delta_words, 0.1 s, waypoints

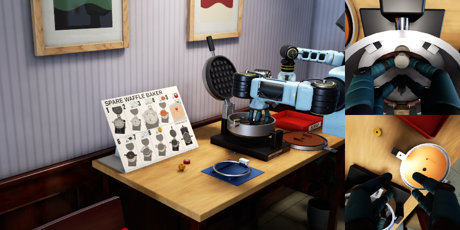R 541 464 1892, 0 100 0, 96 0 -26, 35, tips 18 -26 131, 19 25 131, -19 26 132, -19 -25 131. L 388 551 1738, 0 100 0, -71 0 -70, 17, tips 18 15 129, 19 -18 130, -19 -5 129, -19 4 129. Base. Camera 664, 0 28 96, 100 -1 0

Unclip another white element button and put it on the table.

R right 1 near 1 tipaway 0 open 1t500500500i500500500m500500500r500499501 L right 3 up 13 near 2 tipaway 0 close 15t500470482i500544467m500540461r500460460 B500500500
